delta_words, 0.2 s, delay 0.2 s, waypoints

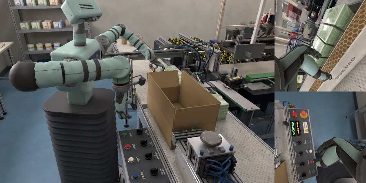R -25 445 687, 43 76 48, -51 65 -57, 24, tips 12 21 104, 18 58 105, 3 58 105. L 176 625 1581, -7 94 33, -98 0 -22, 62, tips 13 -2 105, 17 -77 105, 4 -77 105. Base. Camera 780, 0 46 89, 100 0 0

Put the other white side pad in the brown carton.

R near 1 open 1t500500500m501500500 L down 16 away 1 open 1t500500500i500500500m500500500 B500500500
